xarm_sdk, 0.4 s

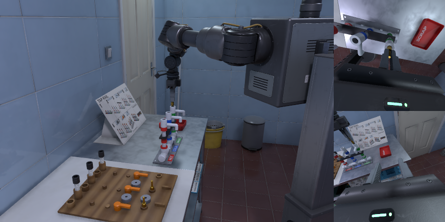R 604 -215 294, 66 67 -35, 71 -70 0, 48. L 655 242 260, 0 0 -100, 82 -57 0, 6. Camera -646 788 682, 88 -35 -33, -37 -93 -1
right.set_servo_cartesian([604.5, -214.7, 294.0, 179.4, -69.8, 45.9])
right.set_gripper_position(369)
left.set_servo_cartesian([654.5, 241.9, 260.4, -179.9, -0.3, 55.3])
left.set_gripper_position(49)

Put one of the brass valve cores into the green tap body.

right.set_servo_cartesian([604.6, -214.7, 293.9, 179.5, -69.8, 45.9])
left.set_servo_cartesian([654.5, 241.3, 249.0, -179.9, -0.3, 55.3])
left.set_gripper_position(2)
